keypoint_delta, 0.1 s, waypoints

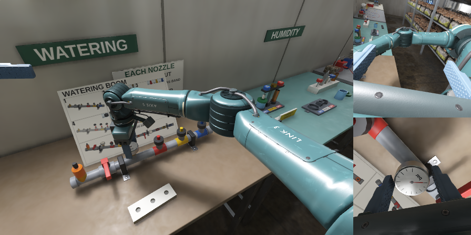R -161 440 405, 1 100 1, -2 1 -100, 60. L -228 100 193, 98 7 20, 20 0 -98, 110. Base. Camera 549, 0 60 80, 100 0 0

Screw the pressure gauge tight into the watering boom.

R500500500499499500499500500 L500499500 B500500500
